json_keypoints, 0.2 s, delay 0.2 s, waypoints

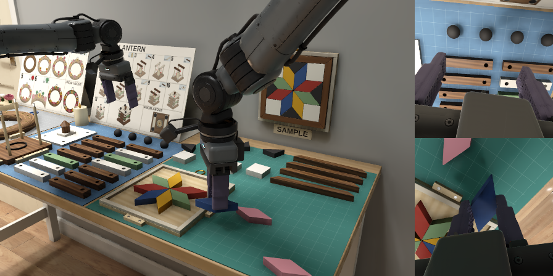R 68 -303 873, 0 0 -100, -73 -68 0, 32. L 325 186 940, 16 -1 -99, -11 -99 0, 94. Base. Camera -453 -603 1219, 80 49 -35, 52 -85 -1
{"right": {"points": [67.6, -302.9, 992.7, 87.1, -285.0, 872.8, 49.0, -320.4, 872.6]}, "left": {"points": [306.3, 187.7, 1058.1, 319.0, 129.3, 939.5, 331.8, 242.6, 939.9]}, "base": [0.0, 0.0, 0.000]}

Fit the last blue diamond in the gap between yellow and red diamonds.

{"right": {"points": [101.9, -255.6, 995.7, 113.0, -237.2, 875.8, 91.6, -273.4, 875.6]}, "left": {"points": [307.3, 188.4, 1058.5, 320.1, 129.9, 939.9, 332.8, 243.2, 940.2]}, "base": [-0.3, -0.2, 0.000]}
